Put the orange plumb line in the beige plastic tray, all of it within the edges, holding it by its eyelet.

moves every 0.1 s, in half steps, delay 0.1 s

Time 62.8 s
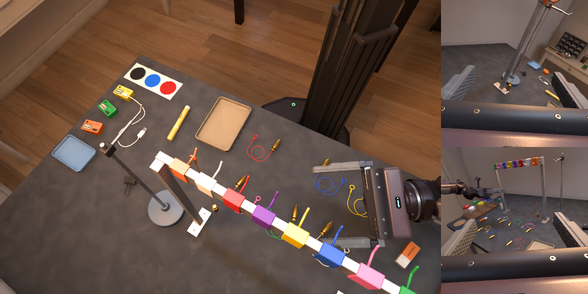C562 R487596417516507401402511485110e496531535 L529622285400507498496468595110e622584353

R501462502e500464500 L501462502e500462500
R503462501e500464500 L503462501e500462500
R503464501e500466500 L503462501e499462498
R502470499e504476503 L503470501e498462497
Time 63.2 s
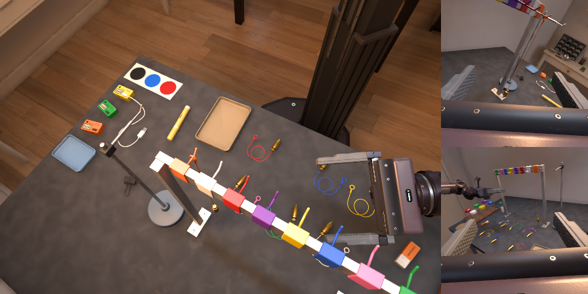C562 R487588417516507401402511485110e496523535 L529614285400507498496468595110e622575353

Le498476497
R501498502 L500498500
hold
hold
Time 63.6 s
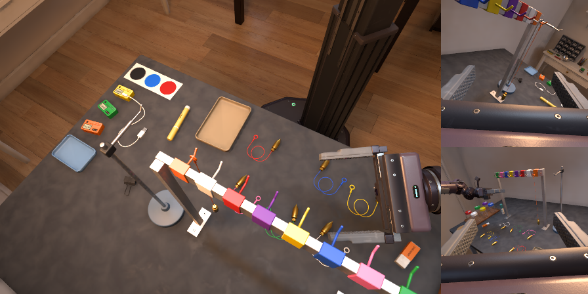C562 R487586417516507401402511485110e497522535 L529611285400507499496468595110e622572352

hold
hold
hold
hold
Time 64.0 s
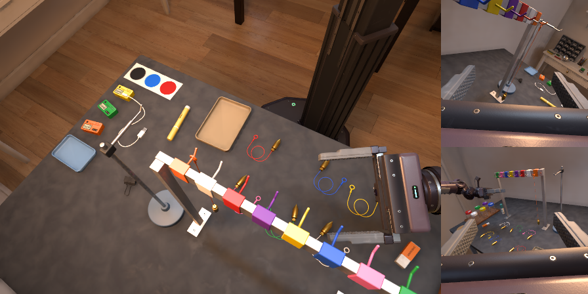C562 R487585417516507401402511485110e497521535 L529611285400507499496468595110e622572352

L493500508500496496489
L481500515501490490478
L470500524505486484500
L460500531504482479472
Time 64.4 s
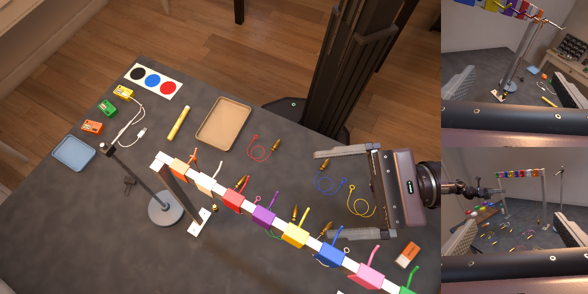C562 R487585416516507401402511485110e497521535 L526612287401513494490468594097e621574360

L453498535504480475500
L449494536505478472489
L448490534507476471500
L449488531507474471489
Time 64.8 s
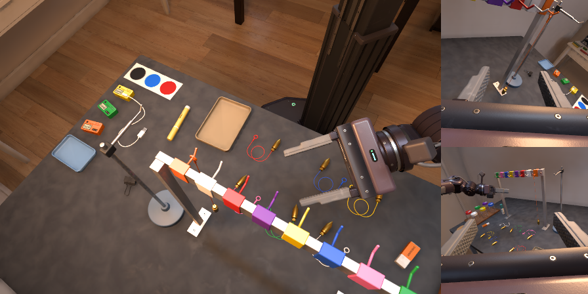C562 R487585417516507401402511485110e497521535 L515611295408532479469468590066e618575373

L449482528504476470500e469520535
L452478525504476470489
L453472522507476471500
L456468520507476471489
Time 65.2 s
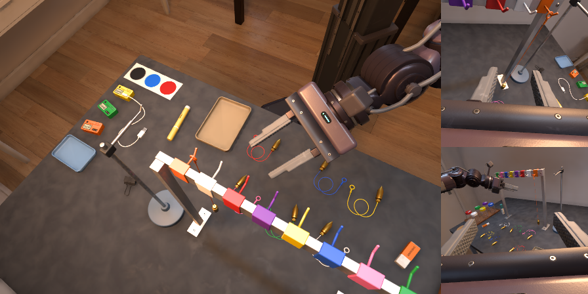C562 R487585417516507401402511485110e497521535 L503607301423553464446475580044e610581377

L462464514505476472500
L465462511505478472500e461538430
L466460510506480474500e480526358
L473462506507480475500
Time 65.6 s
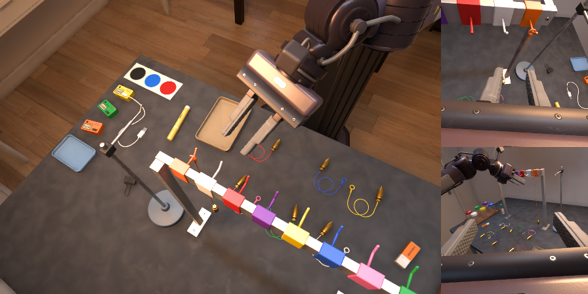C562 R486585417516507401402511485110e497521535 L493598305442568455429485569032e602589360

L478462501505480476500
L481462499505480476500
L484464500503484480500
L490472503503488485500
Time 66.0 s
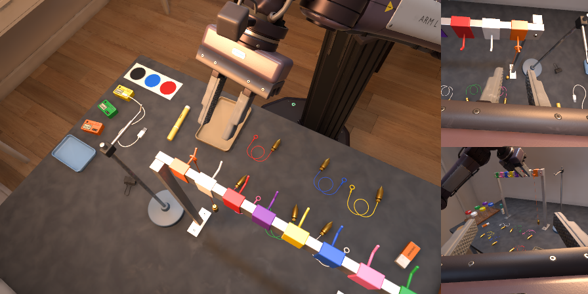C562 R487585416516507401402511485110e497521535 L488590305462578451418496557032e584593338

L497482502502492492500e455502477
L502492499501498497500e481500487
hold
hold
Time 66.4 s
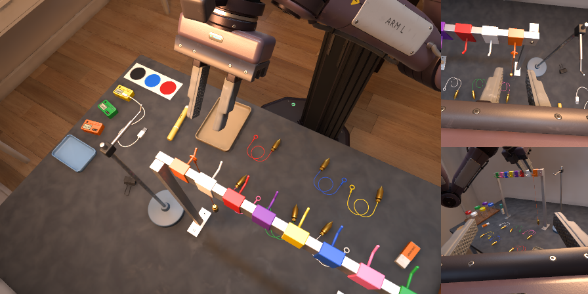C562 R486585417516507401402511485110e496521535 L487587305469581450415501553032e578593335

hold
L500500500
hold
hold
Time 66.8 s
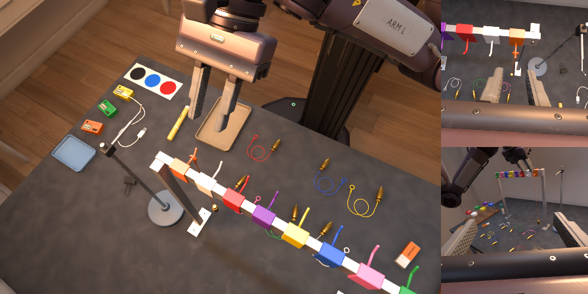C562 R487585417516507401402511485110e496521535 L486587305469581450415500553032e578593335

hold
hold
hold
hold
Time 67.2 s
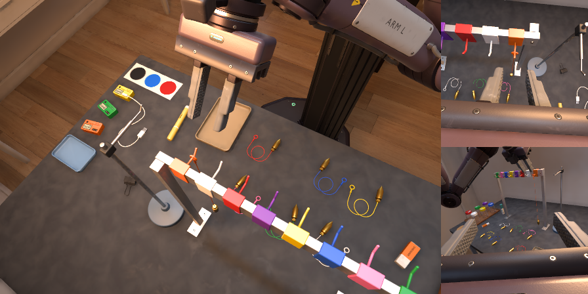C562 R487585417516507401402511485110e496521535 L486587305469581450415500553032e578593335

hold
hold
hold
hold
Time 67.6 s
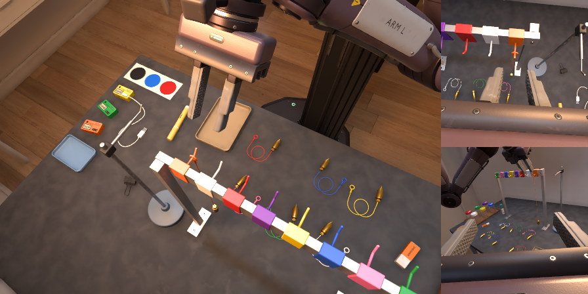C562 R486585417516507401402511485110e496521535 L486587305469581450415500553032e578593335

hold
hold
hold
hold
